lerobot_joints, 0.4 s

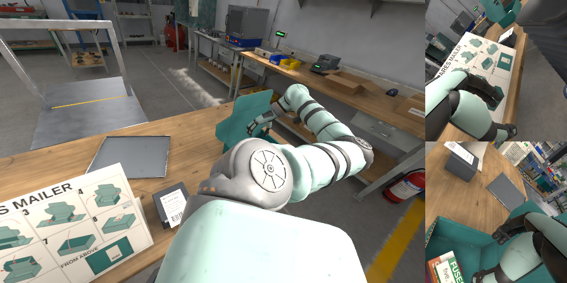R joints -65 41 69 83 149 -106 -50, -45 -649 988, -1 0 -100, 96 29 -1, 54, tips 13 6 105, 18 72 105, 4 72 105. L joints 32 75 -25 110 143 -86 -38, 385 254 1002, -1 -14 -99, 5 99 -14, 38, tips 13 -14 104, 17 -65 105, 4 -64 105. Torso joints 286. Base. Head -76 42. Camera 53 -82 1420, 13 -72 -68, -97 -24 8
{"right_j1.pos": -64.6, "right_j2.pos": 41.3, "right_j3.pos": 68.9, "right_j4.pos": 83.2, "right_j5.pos": 148.8, "right_j6.pos": -105.8, "right_j7.pos": -49.8, "right_grip.pos": 67, "right_thumb_x.pos": 12.6, "right_thumb_y.pos": 5.8, "right_thumb_z.pos": 104.8, "right_index_x.pos": 17.7, "right_index_y.pos": 72.2, "right_index_z.pos": 105.1, "right_middle_x.pos": 3.9, "right_middle_y.pos": 72.3, "right_middle_z.pos": 105.4, "left_j1.pos": 32.0, "left_j2.pos": 74.5, "left_j3.pos": -25.2, "left_j4.pos": 109.7, "left_j5.pos": 142.9, "left_j6.pos": -85.6, "left_j7.pos": -37.8, "left_grip.pos": 47, "left_thumb_x.pos": 12.8, "left_thumb_y.pos": -14.0, "left_thumb_z.pos": 104.2, "left_index_x.pos": 17.4, "left_index_y.pos": -64.9, "left_index_z.pos": 105.5, "left_middle_x.pos": 3.9, "left_middle_y.pos": -64.2, "left_middle_z.pos": 105.3, "t1.pos": 286.3, "forward.pos": 0.0, "left.pos": 0.0, "turn_left.pos": 0.0, "pan.pos": -75.9, "tilt.pos": 42.0}

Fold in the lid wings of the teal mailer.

{"right_j1.pos": -63.8, "right_j2.pos": 41.2, "right_j3.pos": 67.9, "right_j4.pos": 90.8, "right_j5.pos": 146.5, "right_j6.pos": -101.9, "right_j7.pos": -46.7, "right_grip.pos": 67, "right_thumb_x.pos": 12.6, "right_thumb_y.pos": 5.9, "right_thumb_z.pos": 104.8, "right_index_x.pos": 17.6, "right_index_y.pos": 72.1, "right_index_z.pos": 105.0, "right_middle_x.pos": 3.9, "right_middle_y.pos": 72.5, "right_middle_z.pos": 105.4, "left_j1.pos": 32.0, "left_j2.pos": 74.6, "left_j3.pos": -25.2, "left_j4.pos": 109.7, "left_j5.pos": 142.9, "left_j6.pos": -85.5, "left_j7.pos": -37.8, "left_grip.pos": 47, "left_thumb_x.pos": 12.9, "left_thumb_y.pos": -13.8, "left_thumb_z.pos": 104.2, "left_index_x.pos": 18.2, "left_index_y.pos": -64.8, "left_index_z.pos": 105.1, "left_middle_x.pos": 3.9, "left_middle_y.pos": -64.3, "left_middle_z.pos": 105.4, "t1.pos": 286.3, "forward.pos": -14.4, "left.pos": -16.3, "turn_left.pos": -1.9, "pan.pos": -75.9, "tilt.pos": 42.0}
